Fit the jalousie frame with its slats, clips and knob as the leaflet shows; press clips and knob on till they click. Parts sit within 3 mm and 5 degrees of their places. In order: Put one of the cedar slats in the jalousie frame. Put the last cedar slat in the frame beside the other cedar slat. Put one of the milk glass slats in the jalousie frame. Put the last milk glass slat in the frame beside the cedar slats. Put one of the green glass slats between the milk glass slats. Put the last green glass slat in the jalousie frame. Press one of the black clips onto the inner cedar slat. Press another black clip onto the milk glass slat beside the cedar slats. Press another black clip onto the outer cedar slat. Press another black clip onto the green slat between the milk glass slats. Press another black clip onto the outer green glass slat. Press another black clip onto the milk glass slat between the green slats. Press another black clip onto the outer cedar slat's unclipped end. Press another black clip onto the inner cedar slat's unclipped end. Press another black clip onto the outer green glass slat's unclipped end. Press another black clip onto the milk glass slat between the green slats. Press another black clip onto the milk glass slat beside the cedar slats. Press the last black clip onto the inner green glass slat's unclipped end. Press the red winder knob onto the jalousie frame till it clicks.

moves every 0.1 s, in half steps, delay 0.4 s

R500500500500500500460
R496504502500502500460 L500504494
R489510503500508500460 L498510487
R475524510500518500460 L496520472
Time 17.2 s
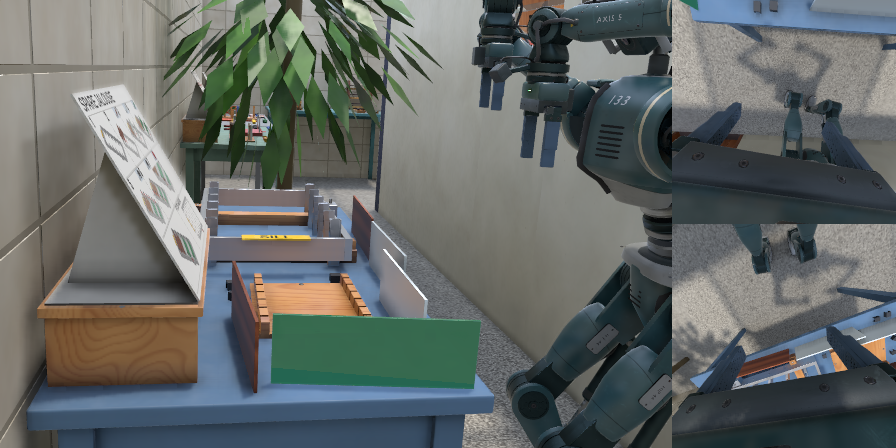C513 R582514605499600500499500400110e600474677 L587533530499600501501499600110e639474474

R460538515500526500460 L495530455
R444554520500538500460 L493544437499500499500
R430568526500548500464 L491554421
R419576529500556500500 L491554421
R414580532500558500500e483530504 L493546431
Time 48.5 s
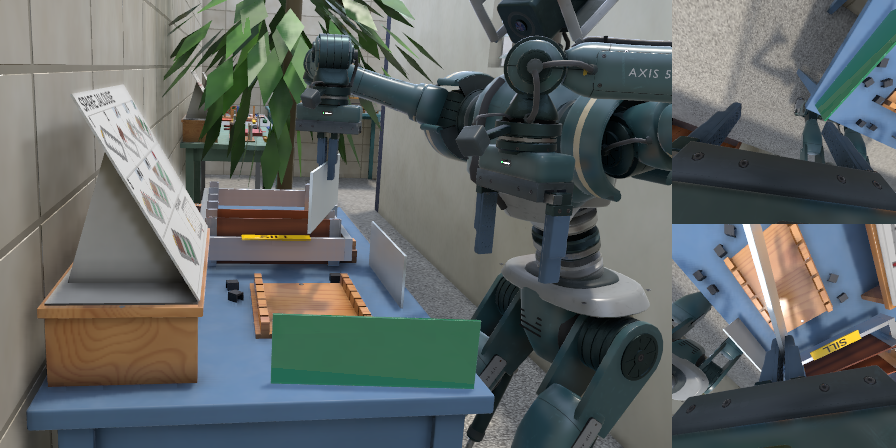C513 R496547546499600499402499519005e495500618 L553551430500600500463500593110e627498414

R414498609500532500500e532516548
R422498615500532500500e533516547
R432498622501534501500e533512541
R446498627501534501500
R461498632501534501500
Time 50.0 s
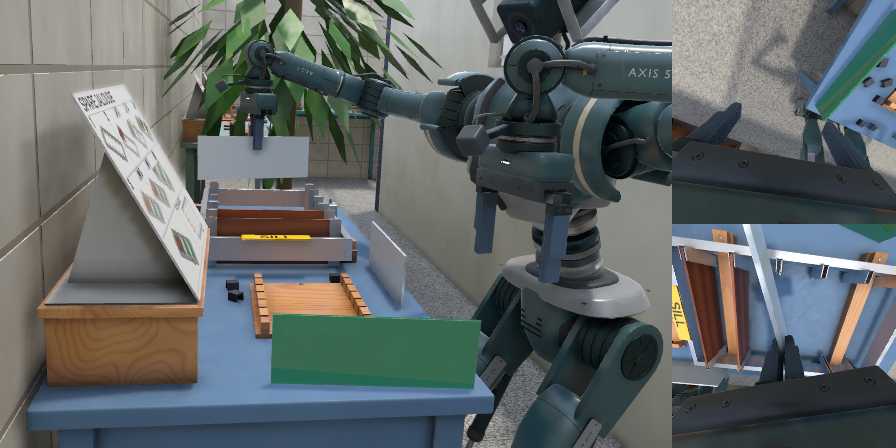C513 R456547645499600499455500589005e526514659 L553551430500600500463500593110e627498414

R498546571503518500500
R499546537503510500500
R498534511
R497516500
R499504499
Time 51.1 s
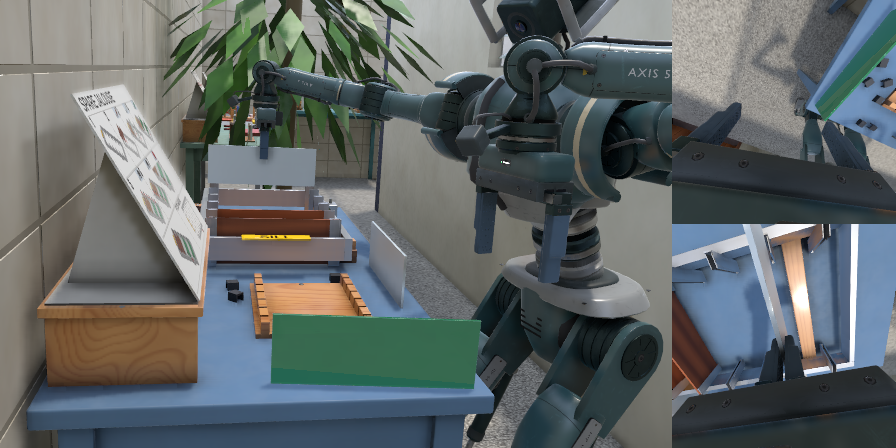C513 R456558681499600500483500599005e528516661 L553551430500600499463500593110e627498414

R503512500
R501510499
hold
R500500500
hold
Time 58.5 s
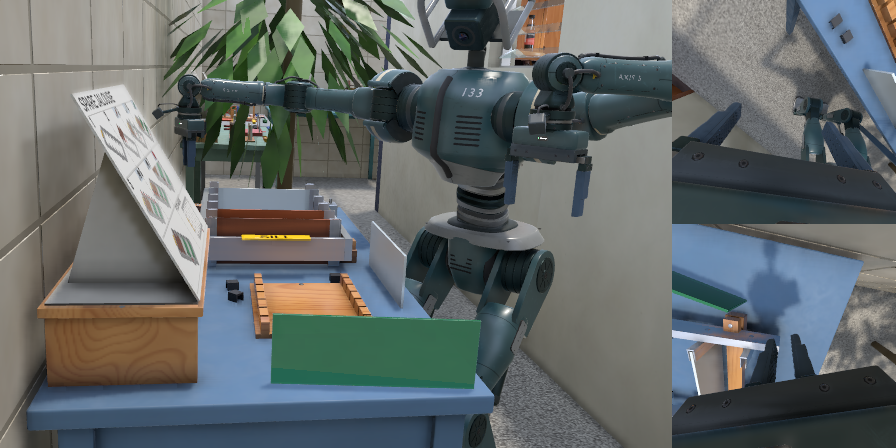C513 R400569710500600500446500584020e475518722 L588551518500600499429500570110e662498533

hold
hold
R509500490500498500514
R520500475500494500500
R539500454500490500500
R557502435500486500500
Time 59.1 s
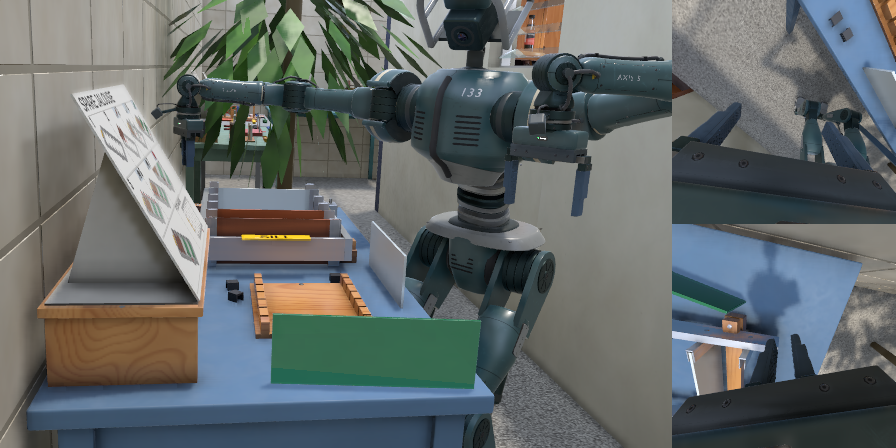C513 R400569711500600500446500584020e475518722 L588551518500600499429500570110e662498533

R573502415500482500500
R585502401500480497500
R590502393500478497500
R591502391499478499500
R593502392499478499500
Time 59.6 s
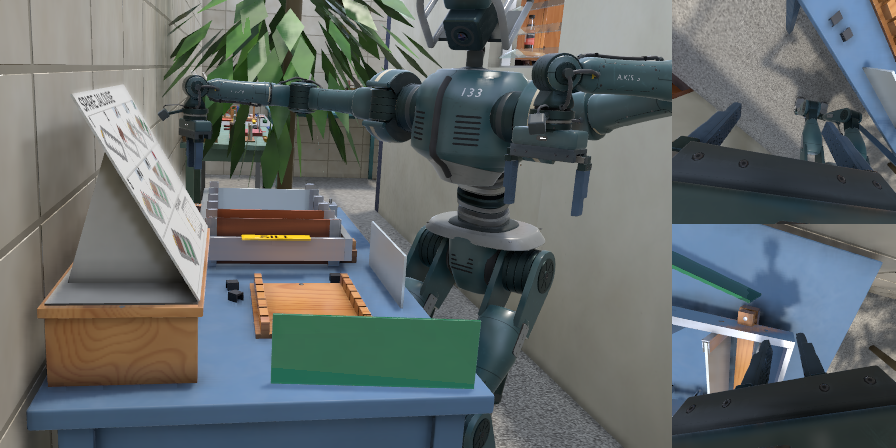C513 R410569699499600501438499579034e480519729 L588551518500600499429500570110e662498533

R591502394499478499500
R591502391500478497500
R591502391500478497500
R590502393499476499500
R589502394499476499500e452494437 Le500500500
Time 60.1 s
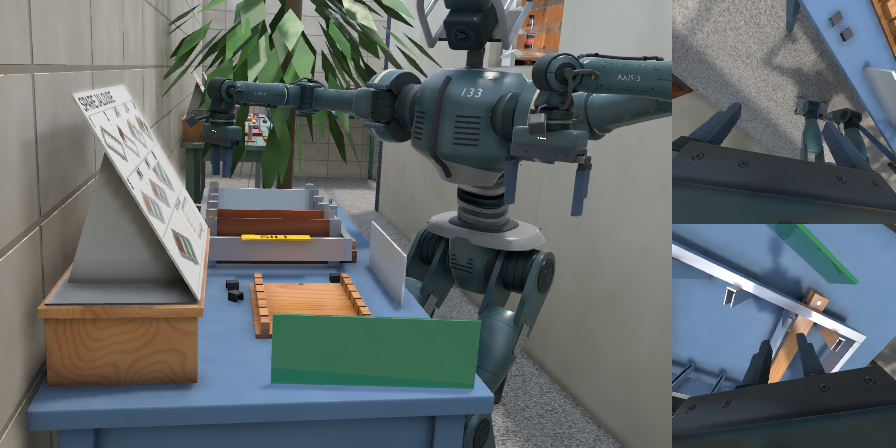C513 R434570671499600501424499565034e480519729 L588551518500600499429500570110e662498533

R590502393499478499500
R590502393500478500500
R591504394501478499500
R589502394500478497500e455492377
R589502394499478499500e464492370
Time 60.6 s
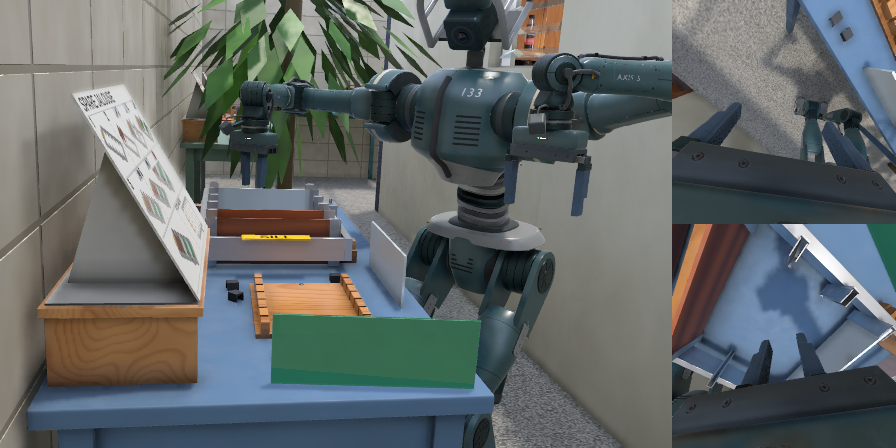C513 R458570642499600500412499547034e469518714 L588551518500600499429501570110e662498533

R590502393499478499500e477490359
R590502393499478499500
R589500394499478499500
R590500393499476499500
R589502394500476500500
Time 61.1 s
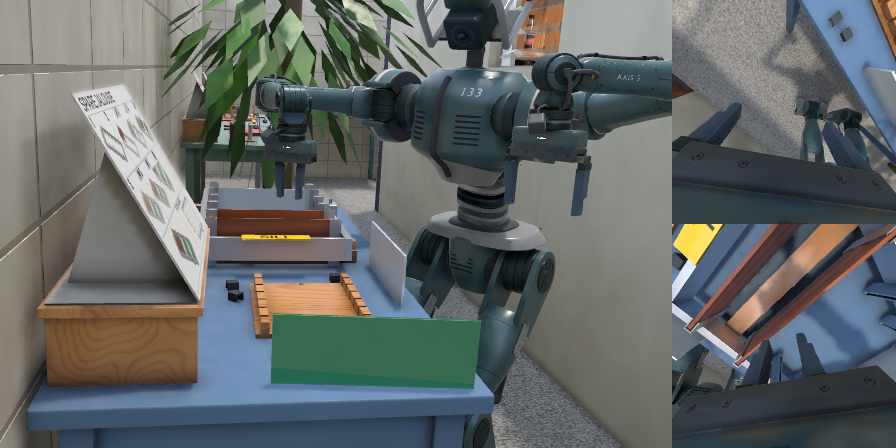C513 R482571614499600501404499528034e458516680 L588551518500600499429501570110e662498533

R588502391500478500500
R588502391497478500500
R587502393497478500500
R584502396499478499500
R575502406499480499500
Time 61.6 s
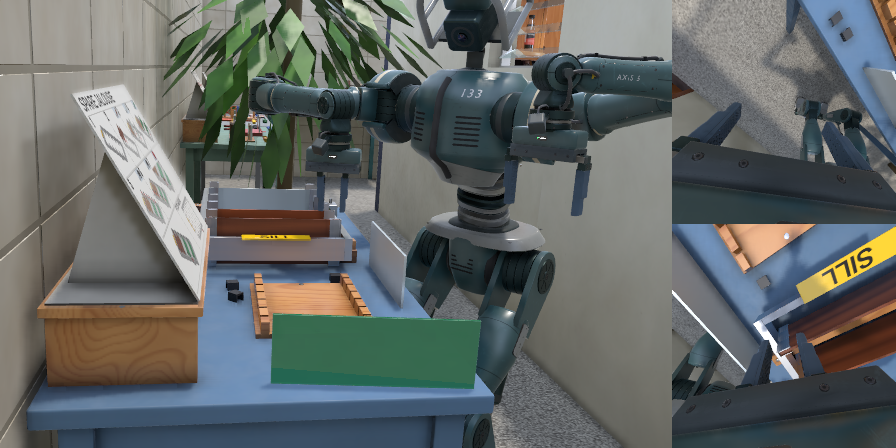C513 R504571588500600501400499509034e461516649 L588551518500600499429501570110e662498533

R563502422497484500500
R543500444497490500500
R524500465499494499500
R508500483499496499500
hold
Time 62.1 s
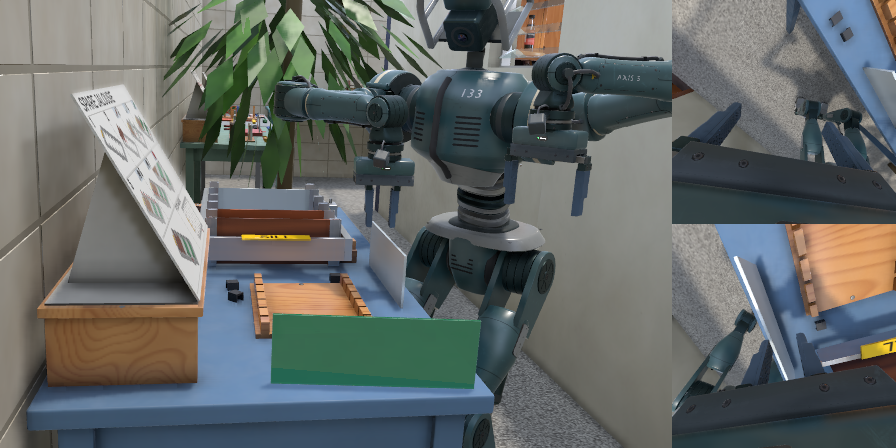C513 R529572558500600501401500488034e484517615 L588551518500600499429501570110e662498533

hold
hold
hold
R496504510
R494508524
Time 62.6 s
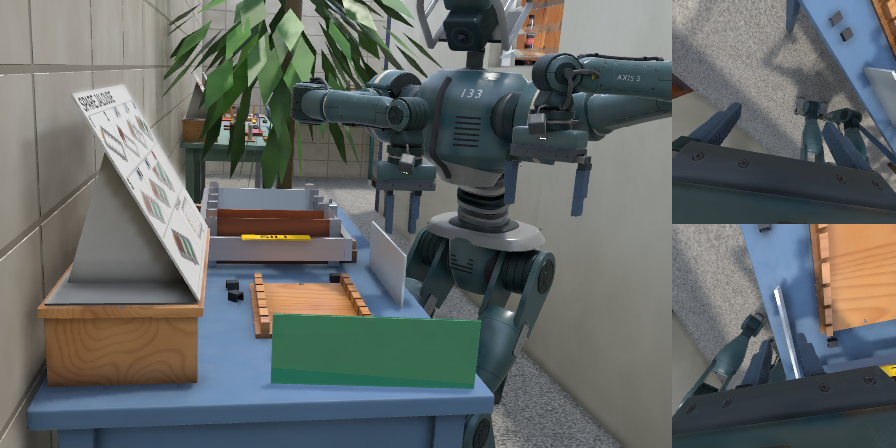C513 R534572552500600501401500483034e488517611 L588551518500600499429500570110e662498533

R491514546
R487520561
R485526570
R486530569501500501500
R491538546
R495544520
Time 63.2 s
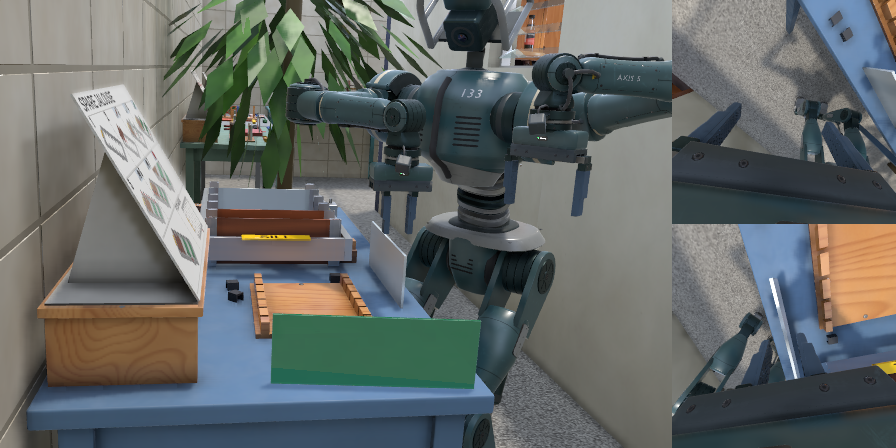C513 R532574559500600500401500484034e482518617 L588551518500600500429500570110e662499533

R499540504500500500500
R500528500500500500466
R500514500
hold
hold
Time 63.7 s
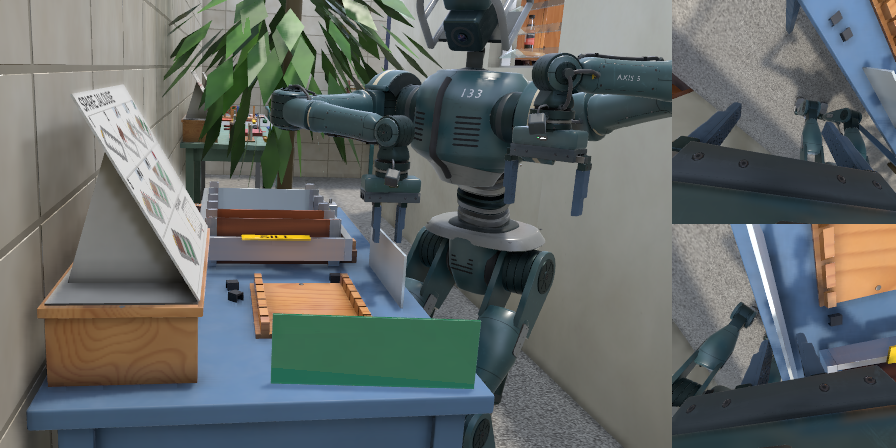C513 R530583571499600500401499484034e476522623 L588551518500600500429500570110e662499533

hold
hold
hold
hold
R500488500
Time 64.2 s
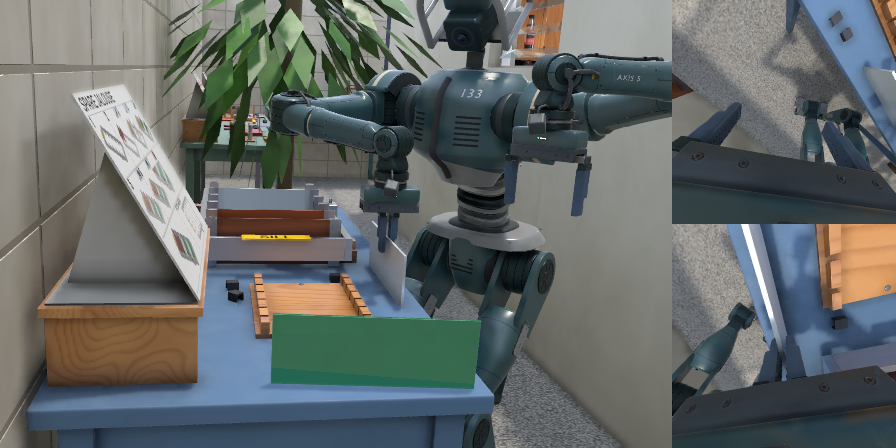C513 R530587571499600500401499484005e476524623 L588551518500600499429500570110e662498533

R500472500
R501446499e497464500
R500426500
R500414500
R500412500
R496412502500502500500
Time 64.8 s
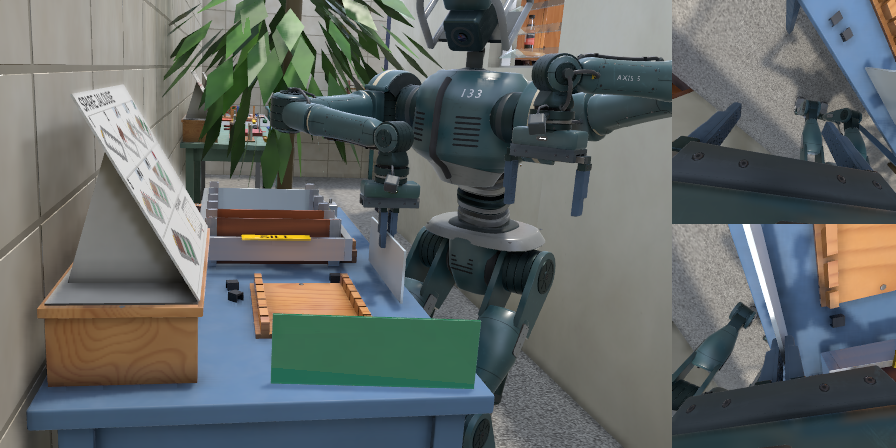C513 R529581571499600501401499484005e476521623 L588551518500600499429500570110e662498533

R489418509500506500500
R472434528500520500500
R454454547500532500500
R439478561499542501500
R432494568500546500500
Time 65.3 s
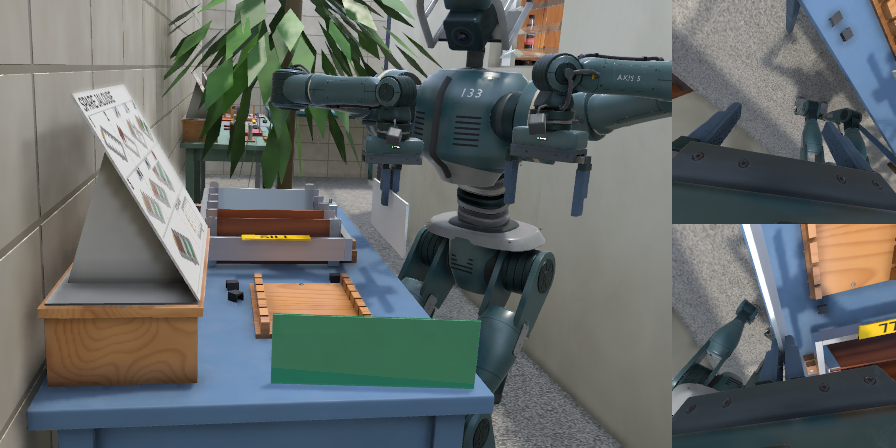C513 R529558572499600501401499486005e476509624 L588551518500600500429500570110e662498533

R430500571501548501500
R431500570501548501500
R431500570500548500500
R431502570500548500500
R431502570501546501500
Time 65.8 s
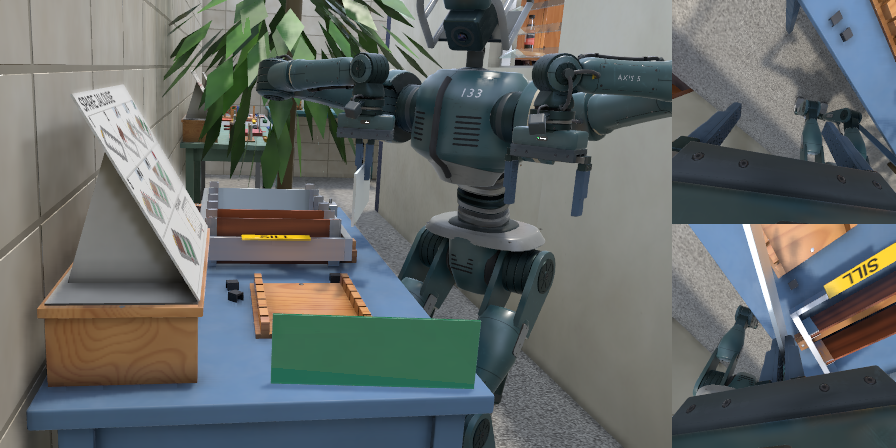C513 R513553588499600500403499523005e464506644 L588551518500600500429500570110e662498533

R432500568501546501500
R431500570500548500500
R431500570500548500500e505506605
R432500568500546500500e512506600
R432500568501548501500
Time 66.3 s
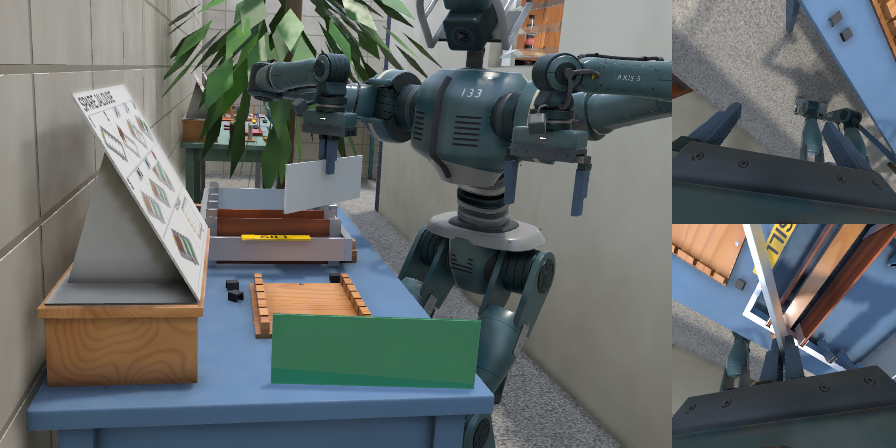C513 R494553606499600500422499563005e458509671 L588551518500600500429500570110e662498533

R431500570501548501500
R431500570500546500500
R438500562500542500500
R449504553500536500500
R466512534501524501500
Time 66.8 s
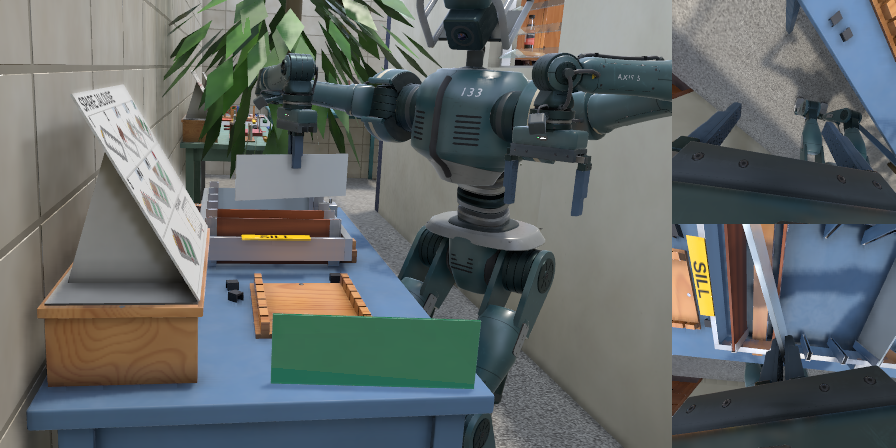C513 R477554623499600500454499589005e460511693 L588551518500600500429500570110e662498533

R485516516501510501500
R497512503
R500502500500500500500
hold
hold
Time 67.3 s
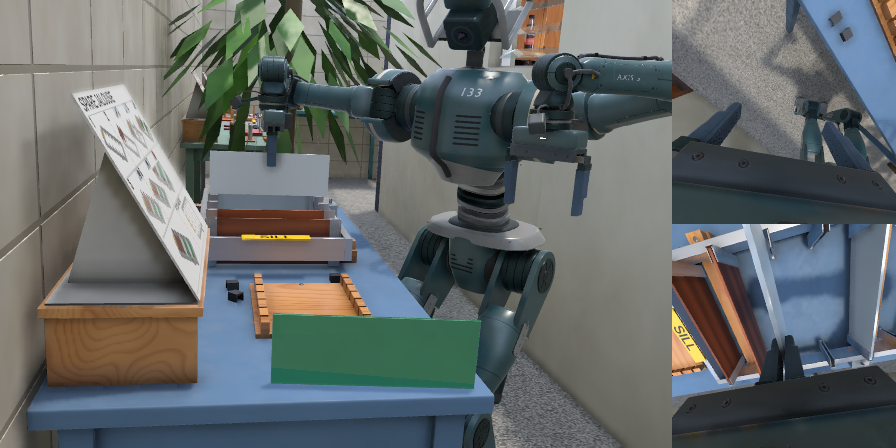C513 R464556637499600500484499599005e467515710 L588551518500600499429500570110e662498533

R501498499
hold
R501502499
R501508501499500499500
R501512501
R501512501499500499500
R500512500
R500512500
